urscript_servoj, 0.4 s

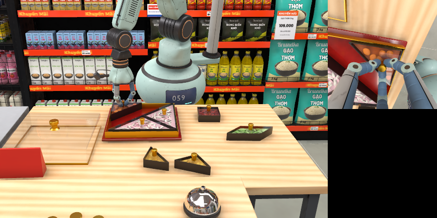R joints 55 22 133 16 22 147, 182 -293 877, -1 0 -100, -82 58 1, 8, tips 0 -12 146, 10 6 146, -11 6 146. Torso joints 275. Base. Camera 1453 -523 1414, -87 28 -40, 30 95 0
servoj([0.9518, 0.3844, 2.3149, 0.2713, 0.3786, 2.5580])
rq_move(240)
set_thumb([0.000, -0.012, 0.146])
set_index([0.010, 0.006, 0.146])
set_middle([-0.011, 0.006, 0.146])
set_torso([0.275])
set_base([0.000, 0.000, 0.0000])

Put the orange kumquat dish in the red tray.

servoj([0.9529, 0.3754, 2.3156, 0.2667, 0.3864, 2.5620])
rq_move(223)
set_thumb([0.000, -0.018, 0.146])
set_index([0.015, 0.008, 0.146])
set_middle([-0.016, 0.009, 0.146])
